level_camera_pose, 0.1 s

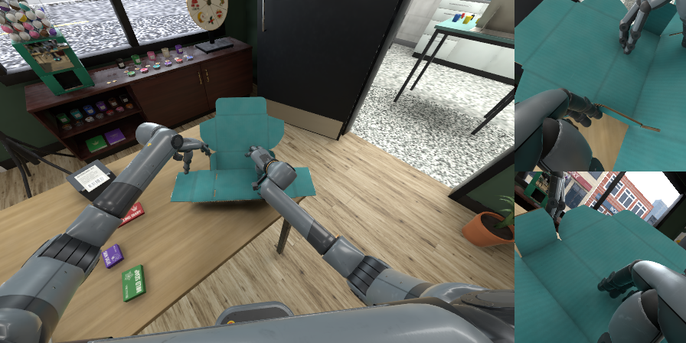R -12 599 530, -19 90 40, -39 -44 81, 96, tips 17 -11 121, 29 104 124, 6 107 124, -18 107 121. L -238 564 517, -2 100 -1, -58 -2 -82, 96, tips 17 13 122, 29 -104 124, 6 -107 125, -18 -107 121. Base. Head -6 50. Camera 641, 0 77 64, 100 0 0
R497650382481590540461456581096t500500500i500500500m500500500r500500500 L440641379498600499442498418096t500500500i500500500m500500500r500500500 B500500500 E500500

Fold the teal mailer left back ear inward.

R497652383480589541462455581096t505503501i500501499r500500499 L448640378500600500441500419096t500501500i500503501
